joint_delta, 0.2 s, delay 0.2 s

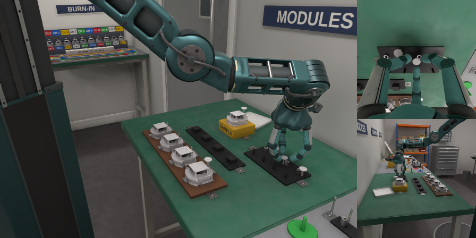R joints -28 41 44 40 -80 93, 501 307 37, 0 0 -100, 34 -94 0, 26, tips 0 -21 153, 18 11 152, -18 10 152. Torso joints 749. Base. Camera 503 -364 429, -39 82 -42, 91 42 -2

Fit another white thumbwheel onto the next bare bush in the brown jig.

R500504483502511490501t500500500i500500500m499500500 B500500500
